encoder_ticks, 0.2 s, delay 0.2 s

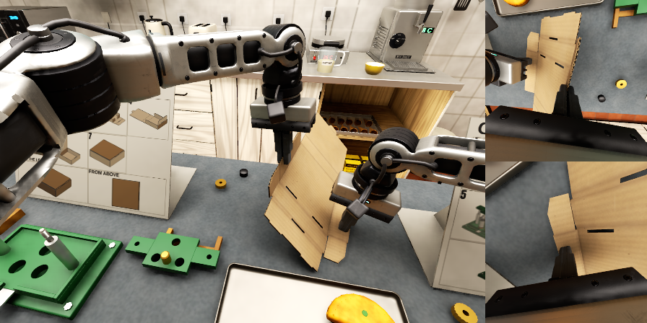R joints 87 46 -100 101 -93 73 -104, 454 -185 15, 4 9 -100, 36 93 9, 0. L joints 101 3 -97 59 -70 85 -146, 508 -39 150, -5 -14 -99, 35 92 -15, 2. Torso joints 400. Base. Camera 124 9 427, 79 8 -61, 10 -99 0
3042,2574,910,3194,991,2882,867,0,3202,2077,941,2719,1256,3020,393,2,400,0,0,2048

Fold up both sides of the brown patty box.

3032,2570,907,3188,988,2868,862,0,3165,2103,930,2732,1242,2988,371,0,399,0,0,2048
